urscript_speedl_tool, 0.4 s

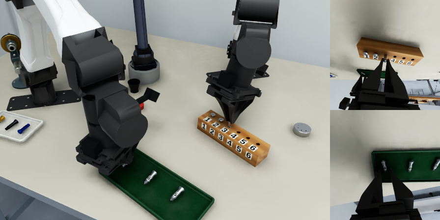R -82 447 417, 0 100 0, 87 0 -49, 24. L 157 415 509, -26 94 -23, 66 0 -75, 11. Camera 477, 0 61 79, 100 -1 0

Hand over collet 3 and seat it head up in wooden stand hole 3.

speedl(in_tool([0.003, 0.000, 0.027, 0.00, 0.00, 0.00]), a=5) # right
rq_move(175) # right
speedl(in_tool([0.011, 0.000, 0.027, 0.00, 0.00, 0.00]), a=5) # left
rq_move(253) # left
